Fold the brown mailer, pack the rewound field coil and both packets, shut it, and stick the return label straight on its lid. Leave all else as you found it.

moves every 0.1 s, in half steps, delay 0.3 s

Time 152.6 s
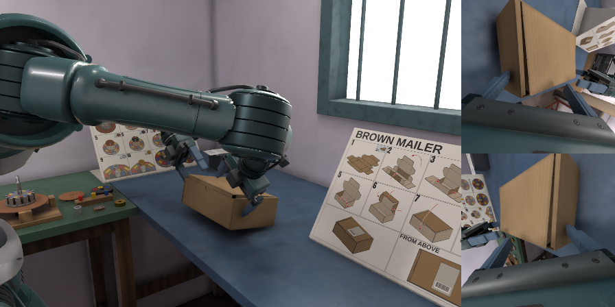C515 R504585476464572559549569447109e512524373 L480586506548572450539432439109e383523540

R505474520488500527500 L520472499477500520500
R505478520488500525500 L520474501477500518500
R505480520488500525500 L520476499479500515500
R503480520490500523500 L518480497481500515500
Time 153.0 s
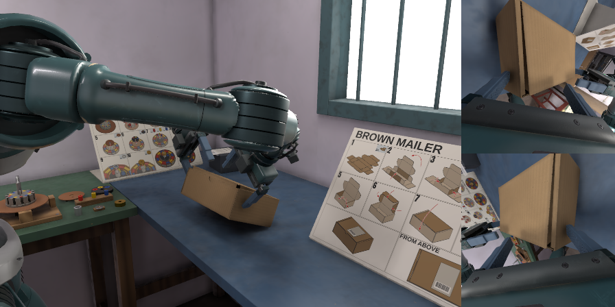C515 R507580478451572549538568437109e512523382 L483581508536572441552432448109e392523537

R501482518493500520500 L518484497483500513500
R501486516495500516500 L518486497485500509500
R499490516497502514500 L516488495486500507500
R497492514499502512500 L512492493488500505500
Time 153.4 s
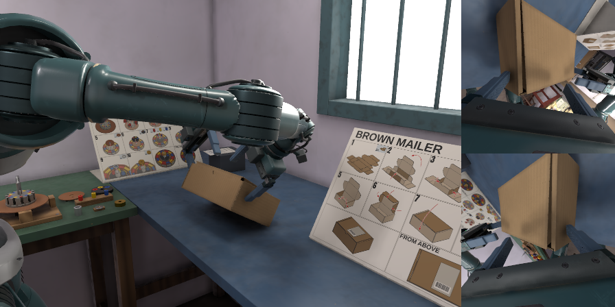C515 R510577480441569541528565430109e511524392 L485578510526569433561434456109e400523533

R495492512501500508500 L509494489
R493492511502500506500 L507496487494500498500
hold
hold
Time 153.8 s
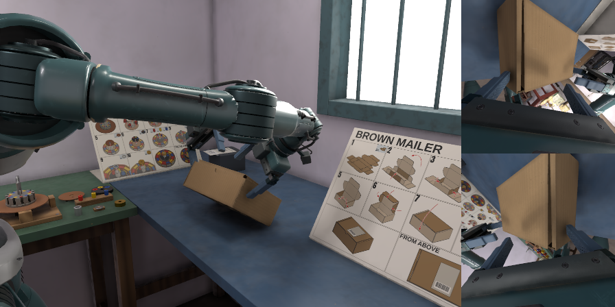C515 R511576481436567538523564426109e510524397 L487576512521567429565436459109e405523529

hold
hold
hold
R497492512 L512494493
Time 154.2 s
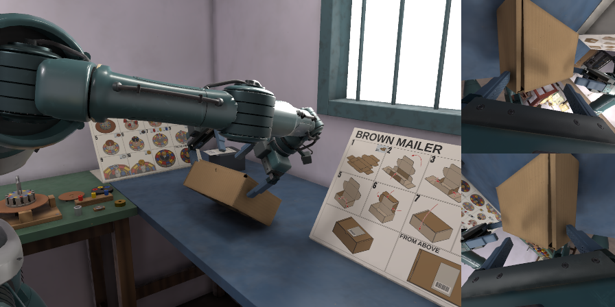C515 R511576482436567537523563426109e510524397 L487576512520567429566437459109e406523529

R501488518 L516490497
R505486522 L520488501
R505486522 L522488501
R505488520 L522490501
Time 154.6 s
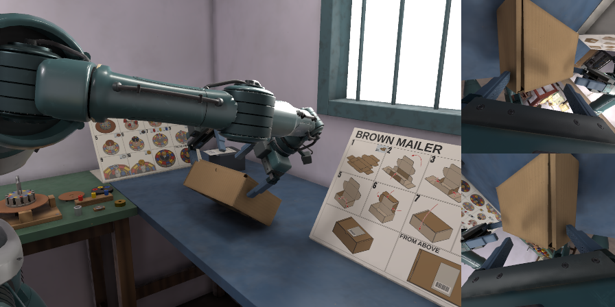C515 R512575482436567537523563426109e509524399 L488576512520567429566437459109e407523528

R503488518 L520490499
R499492516
hold
R491496509506502502500 L505496488498498494500
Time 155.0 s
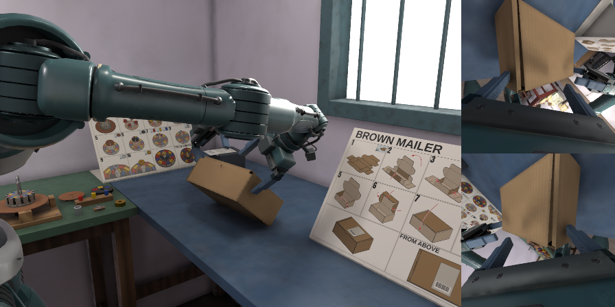C515 R515574484435567537523563426109e508524403 L491574514520567428566437459109e413523524

R486496507508502499500 L503498486499498492500
R482498503512500495500e512494467 L499502484503500488500
R478500499515500491500 L493504480505500484500e452494535
R474504498519500487500 L488510477508500477500
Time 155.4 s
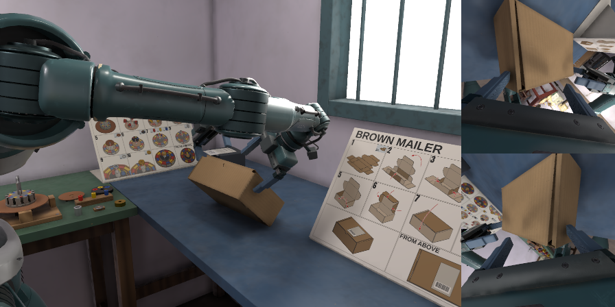C515 R515574484436567538523564426109e508524402 L491574514521567429566437459109e411523526

R470508494521500483500 L484514475512500475500
R467512492523500480500 L482518471514500473500
R467516490525500478500 L482520471516500471500
R467520490526500476500 L482526471516502469500
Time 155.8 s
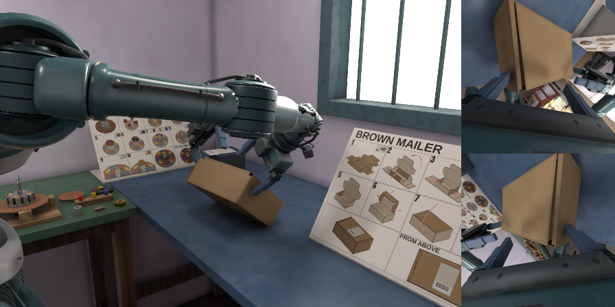C515 R512575482443570543531567432109e512522390 L488576512528570435558433453109e399521534

R467522490526500476500 L482528471518502467500
R467524492526500476500 L482530471518502469500e451506515
R469526492526500476500e497506458 L484530473516502471500
R474526496525498478500e496506466 L488530477514502471500
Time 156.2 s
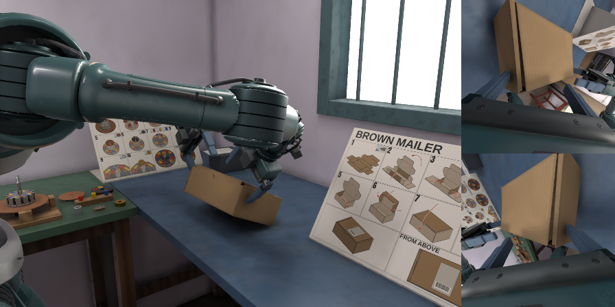C515 R507580478457573554544569443109e512523376 L483581509542573446545431443109e386522539

R478522497523498480500e494512474 L493530478512502473500
R480522499519498485500 L495526480510502477500
R482518501517498489500 L497520482507502482500
R484510505514498493500 L501514484503502488500
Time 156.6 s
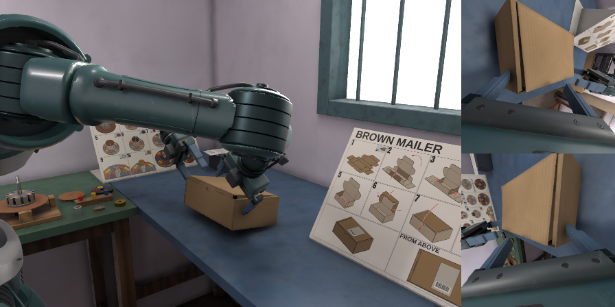C515 R503587475471570565558567453109e511524368 L479587505556570457531433432109e378523541

R486504505508498495500 L501508488501502492500
R496500498506498500500 L496502496
R505494490 L490500507
R511476485502500502500 L489490511
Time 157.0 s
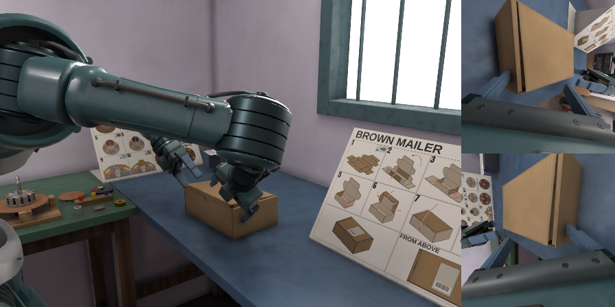C515 R502591474478567571564565458109e511525366 L478592504563567462524436427109e376523541

R511458487496500500460 L491480511498500498500
R506454498484502497460 L492476507
R503462510472508494460 L495476508
R499470520459512491460e517430569 L495474510500500500500
